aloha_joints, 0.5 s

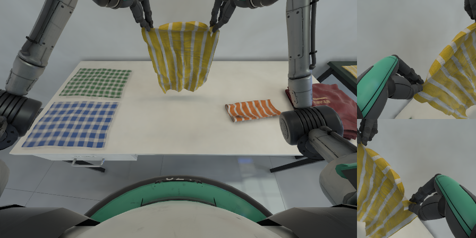R joints 53 25 -18 103 44 -79 4, 594 -127 1195, 35 19 -92, 80 44 40, 0, tips 18 38 125, 23 50 126, 7 49 126, -12 47 121, -28 49 109. L joints 65 38 -41 104 47 -69 25, 596 105 1195, 36 -15 -92, -85 36 -39, 0, tips 15 -42 125, 22 -51 126, 5 -51 125, -13 -47 121, -27 -49 110. Torso joints 326. Base. Head 0 54. Camera 94 0 1369, 54 0 -84, 0 -100 0
[1.136, 0.664, -0.707, 1.822, 0.823, -1.212, 0.436, 0.00, 0.015, -0.042, 0.125, 0.022, -0.051, 0.126, 0.005, -0.051, 0.125, -0.013, -0.047, 0.121, -0.027, -0.049, 0.110, 0.919, 0.434, -0.320, 1.803, 0.766, -1.374, 0.072, 0.00, 0.018, 0.038, 0.125, 0.023, 0.050, 0.126, 0.007, 0.049, 0.126, -0.012, 0.047, 0.121, -0.028, 0.049, 0.109, 0.326, 0.000, 0.000, 0.000, -0.001, 0.947]

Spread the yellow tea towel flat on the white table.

[1.151, 0.651, -0.707, 1.804, 0.824, -1.216, 0.429, 0.00, 0.020, -0.078, 0.105, 0.018, -0.028, 0.115, 0.005, -0.041, 0.120, -0.013, -0.048, 0.122, -0.027, -0.049, 0.110, 0.931, 0.435, -0.314, 1.789, 0.772, -1.370, 0.060, 0.00, 0.020, 0.074, 0.106, 0.018, 0.029, 0.115, 0.005, 0.038, 0.119, -0.012, 0.048, 0.121, -0.028, 0.050, 0.109, 0.326, 0.000, 0.000, 0.000, -0.001, 0.947]
